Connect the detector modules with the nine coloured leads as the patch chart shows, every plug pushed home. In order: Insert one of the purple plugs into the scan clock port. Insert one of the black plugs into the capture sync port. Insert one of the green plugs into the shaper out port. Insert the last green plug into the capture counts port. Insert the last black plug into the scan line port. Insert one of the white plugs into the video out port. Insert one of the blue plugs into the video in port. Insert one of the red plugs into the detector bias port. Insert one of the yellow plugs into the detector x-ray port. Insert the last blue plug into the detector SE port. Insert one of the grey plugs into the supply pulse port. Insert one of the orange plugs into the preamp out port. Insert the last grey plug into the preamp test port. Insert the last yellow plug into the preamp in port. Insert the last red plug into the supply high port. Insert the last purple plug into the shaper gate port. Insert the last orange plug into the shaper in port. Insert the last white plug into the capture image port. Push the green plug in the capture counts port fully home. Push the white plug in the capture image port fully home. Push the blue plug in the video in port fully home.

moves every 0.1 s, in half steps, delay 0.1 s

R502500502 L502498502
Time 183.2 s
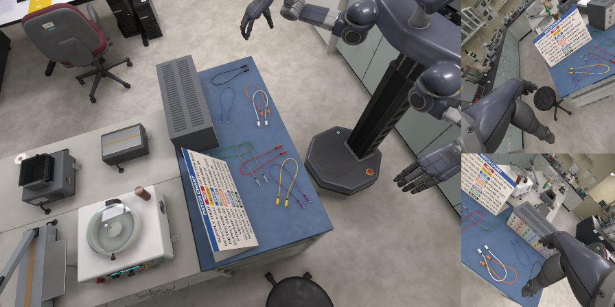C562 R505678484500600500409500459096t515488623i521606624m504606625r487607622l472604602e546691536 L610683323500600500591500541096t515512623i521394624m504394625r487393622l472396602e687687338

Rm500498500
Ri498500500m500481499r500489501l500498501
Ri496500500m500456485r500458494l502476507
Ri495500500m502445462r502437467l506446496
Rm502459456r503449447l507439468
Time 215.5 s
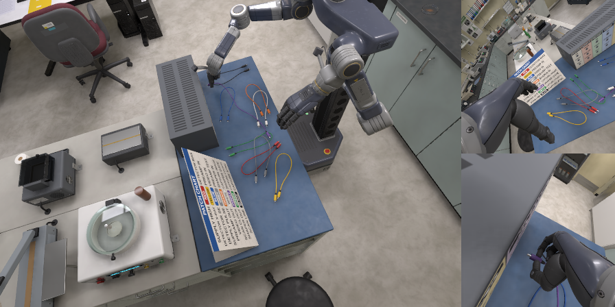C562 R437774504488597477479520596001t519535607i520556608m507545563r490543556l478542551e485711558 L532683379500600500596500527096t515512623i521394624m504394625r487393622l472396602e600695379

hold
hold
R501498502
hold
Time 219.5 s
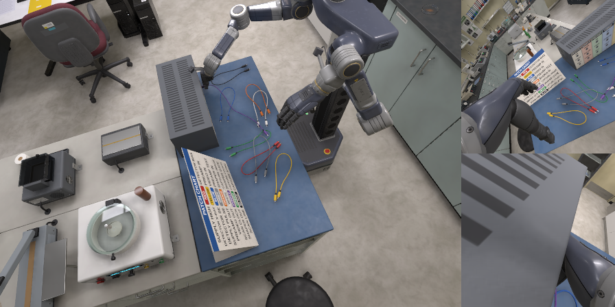C562 R428774502485595474466520592003t519533606i519558609m507545563r490543556l478542551e485710557 L532683379500600500596500527096t515512623i521394624m504394625r487393622l472396602e600695379

Ri499507500m500499506r500498506l501497503
Rt499498500m500498507r500499504l500499504
Rm500499507r500497504l500499503
Rm500500505r500499505l501499505
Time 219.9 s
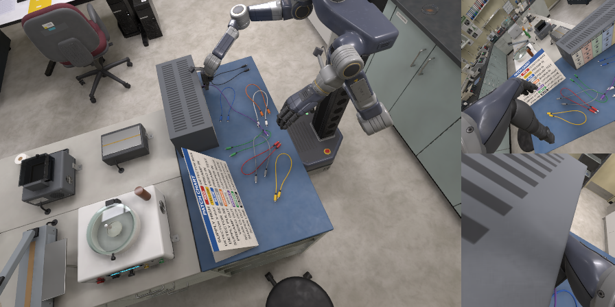C562 R428774502485595474466520592012t518527607i518566608m507544568r490541560l478540554e485710557 L532683379500600500596500527096t515512623i521394624m504394625r487393622l472396602e600695379

R503494503
R509488505m500500502l501500504
R519476507500496500500r500500502
R529462515500492500500r500500501
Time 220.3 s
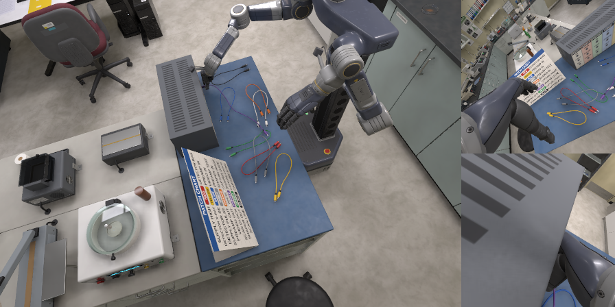C562 R429773502485595474466520592011t518528607i518566608m507543573r490540565l479539558e485710558 L532683379500600500596500527096t515512623i521394624m504394625r487393622l472396602e600695379

R533458522499480502500
R538462527501462502500e509474569
R537474531504446501500e515478577
R534488533504436501500e523486586
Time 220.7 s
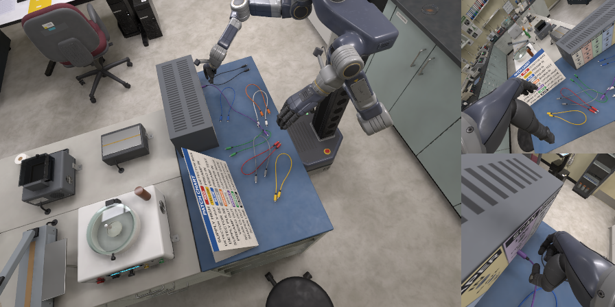C562 R436765506488595472451519585011t518529606i518566608m507543574r490540566l479539560e486705569 L532683379500600500596500527096t515512623i521394624m504394625r487393622l472396602e600695379

R533498530501430502500e530494585
R531502530501428502500e536494585
R529502529501430504500e540498578
R530504527501430504500e544502573
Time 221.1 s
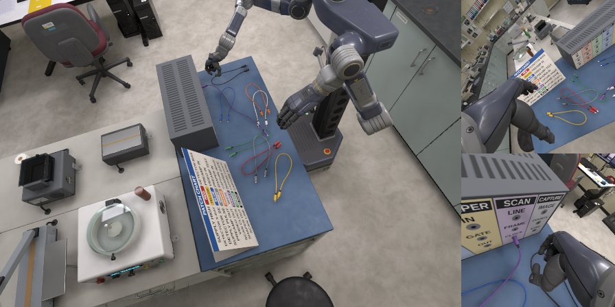C562 R443763512502596472415516550011t518529606i518566608m507543574r490540566l479539560e492703587 L532683379500600500596500527096t515512623i521394624m504394625r487393622l472396602e600695379

R532504528499430504500e549508570
R532504528499430504500e550508564
R530504527499428504500e549508556
R530504527499428504500e545510546
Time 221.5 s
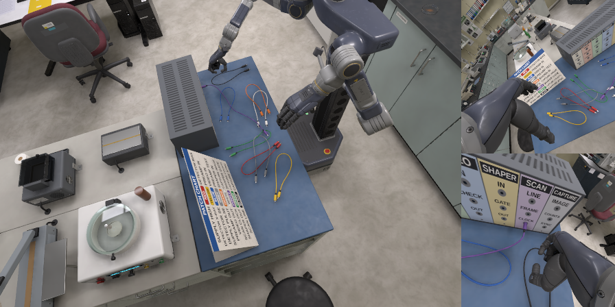C562 R450765518513596476401513500011t518529606i518566608m507543574r490540566l479539560e502704603 L532683379500600500596500527096t515512623i521394624m504394625r487393622l472396602e600695379

R530506527497430503500e540516536
R530504527496430505500e534524526
R532504526496428505500e531538521
R532504526497428503500e520542510
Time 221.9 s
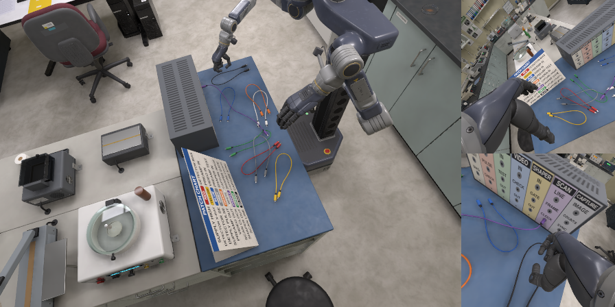C562 R457766524521596483415510449011t518529606i518566608m507543574r490540566l479539560e512707612 L532683379500600500596500527096t515512623i521394624m504394625r487393622l472396602e600695379

R532506526496428501500e510540501
R532506526496428501500e502534494
R533506524495428503500e493528488
R533504524495428503500e484520483
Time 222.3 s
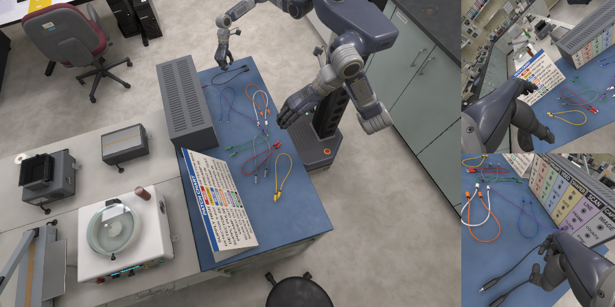C562 R464767530526596493453506412011t518529606i518566608m507543574r490540566l479539560e515715613 L532683379500600500596500527096t515512623i521394624m504394625r487393622l472396602e600695379

R533504524496428501500e477512479
R532506526496428499500e474506476
R534506526496432499500e474502476
R537506529496442499500e484500485
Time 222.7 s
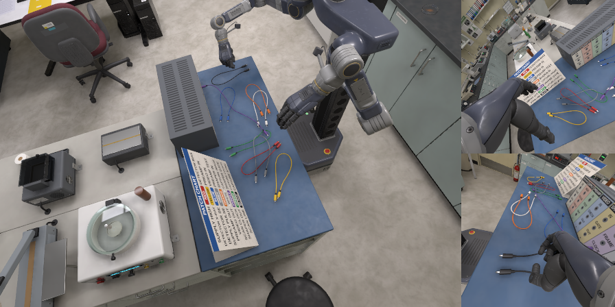C562 R471768536526597503505502400011t518529606i518566608m507543574r490540566l479539560e511719609 L532683379500600500596500527096t515512623i521394624m504394625r487393622l472396602e600695379

R536504527498456499500
R529504523500474500500
R518502516501488498500
hold
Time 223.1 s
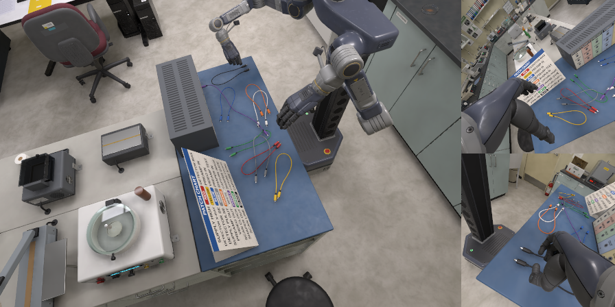C562 R478769541524597510538500408011t518529606i518566608m507543574r490540566l479539560e510719608 L532683379500600500596500527096t515512623i521394624m504394625r487393622l472396602e600695379

hold
hold
R502500501
hold
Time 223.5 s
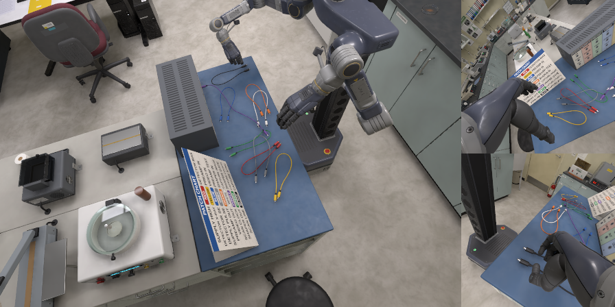C562 R478770542525596510540500408011t518529606i518566608m507543574r490540566l479539560e510719608 L532683379500600500596500527096t515512623i521394624m504394625r487393622l472396602e600695379

hold
R502500501
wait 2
R507516504499498502500
R512532508
R516542509e513516506
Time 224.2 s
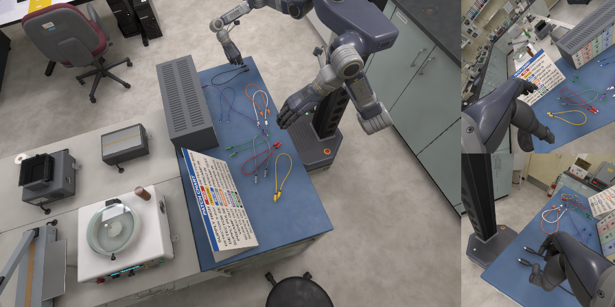C562 R479771542524597510540500408011t518529606i518566608m507543574r490540566l479539560e511720608 L532683379500600500596500527096t515512623i521394624m504394625r487393622l472396602e600695379

R516548511
R514542508
R509532505
R506522500
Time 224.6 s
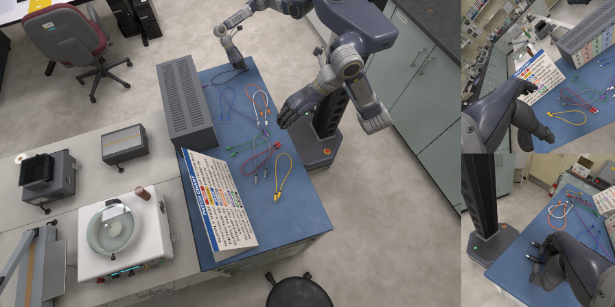C562 R482781544524597510540500409011t518529606i518566608m507543574r490540566l479539560e514724609 L532683379500600500596500527096t515512623i521394624m504394625r487393622l472396602e600695379

R504512499
R502504501
Rt499504500i500496500
Rt500505500i501495500
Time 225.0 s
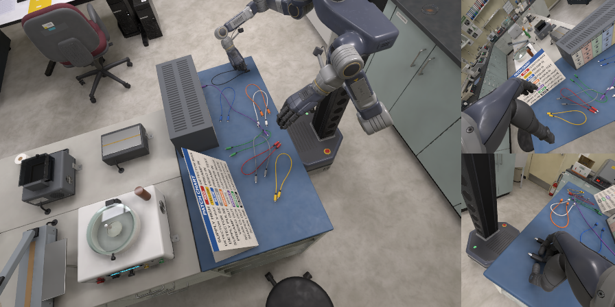C562 R482784544524597510540500409011t518528606i518566608m507543574r490540566l479539560e515726609 L532683379500600500596500527096t515512623i521394624m504394625r487393622l472396602e600695379

Ri501495500
R502502501i501495500
Ri500495500
Rt499501500i500495500
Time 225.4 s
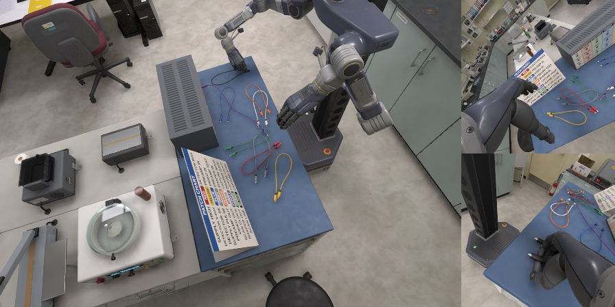C562 R482784544524597510540500409003t518533606i519560608m507543574r490540566l479539560e515726609 L532683379500600500596500527096t515512623i521394624m504394625r487393622l472396602e600695379

Rt500500499i500498499
Rt501508496i502492495m500500498r500501498l500500498
Rt502515492i503487491m500500497r500500497
Rt502516492i503486491m500500497r500500497l501500497
